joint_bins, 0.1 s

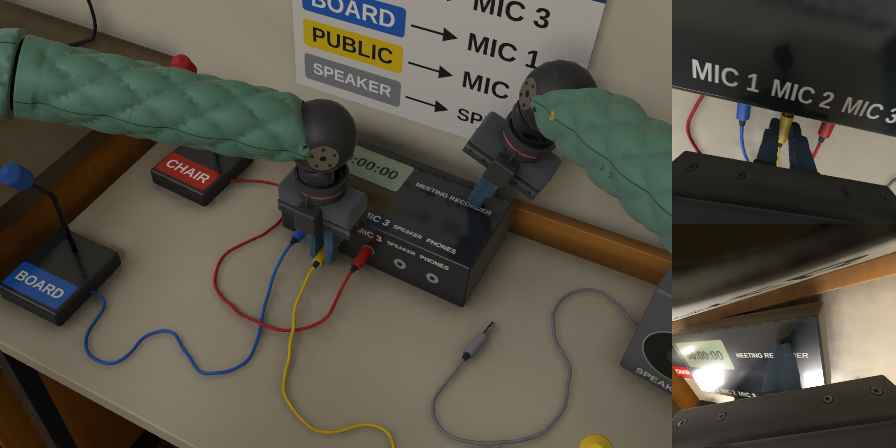R joints 107 14 -118 67 -49 62 -142, 960 55 99, 0 35 -94, 1 -94 -35, 0. L joints 110 41 -120 100 102 -72 54, 803 210 42, 0 0 -100, 1 -100 0, 13. Torso joints 525. Camera 221 -177 832, 58 37 -72, 53 -85 0

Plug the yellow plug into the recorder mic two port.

128 128 128 128 128 128 128 1 129 126 125 124 130 130 125 1 128
